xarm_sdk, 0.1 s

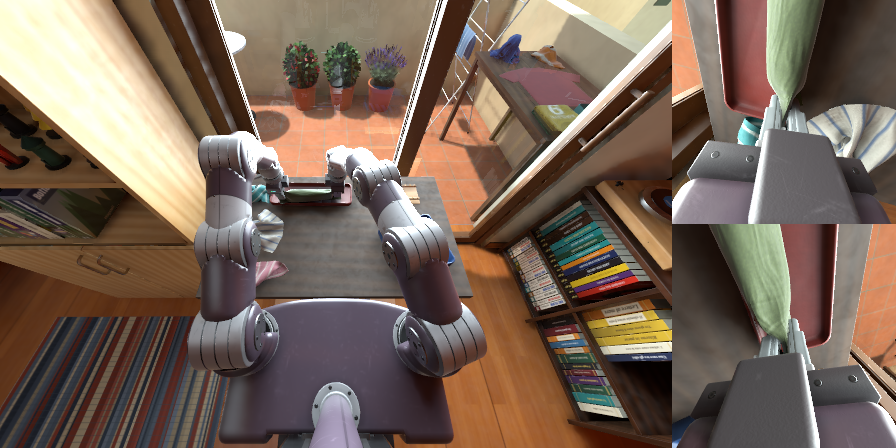R 621 -5 50, 19 0 -98, 98 0 19, 13. L 599 221 61, 18 0 -98, -98 0 -18, 11. Base. Head 0 57. Camera 14 1 760, 54 0 -84, 0 -100 0
right.set_servo_cartesian([621.0, -5.4, 49.7, 168.8, 0.1, 90.3])
right.set_gripper_position(121)
left.set_servo_cartesian([598.7, 221.0, 61.3, -169.9, -0.1, -90.0])
left.set_gripper_position(98)
base.move(0.0, 0.0, 0.0)
head.move(0.0, 57.4)

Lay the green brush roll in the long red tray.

right.set_servo_cartesian([626.4, -5.9, 44.6, 168.6, 0.1, 90.3])
right.set_gripper_position(83)
left.set_servo_cartesian([612.3, 221.7, 58.1, -168.7, -0.1, -90.1])
left.set_gripper_position(69)
head.move(-0.1, 57.4)
